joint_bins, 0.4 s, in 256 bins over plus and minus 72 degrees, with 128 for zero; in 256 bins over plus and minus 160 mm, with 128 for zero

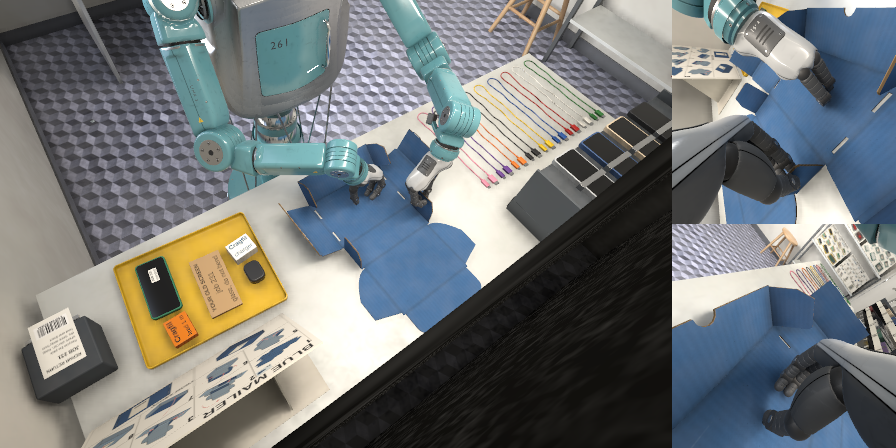R joints 46 10 -46 87 51 -79 -48, 478 0 18, 12 -9 -99, -3 99 -10, 27, tips 15 24 124, 21 64 123, 4 69 125. L joints 57 15 -40 76 53 -82 -55, 580 103 64, 19 21 -96, -8 98 20, 0, tips 15 -38 124, 21 -51 125, 4 -52 125. Torso joints 264. Base. Camera 892 -429 890, -38 32 -87, 56 83 6

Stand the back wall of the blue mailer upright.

128 128 128 127 128 128 128 84 128 128 128 128 131 129 128 129 128 123 132 128 141 126 127 134 0 128 125 126 128 131 126 128 131 126 128 128 128 128
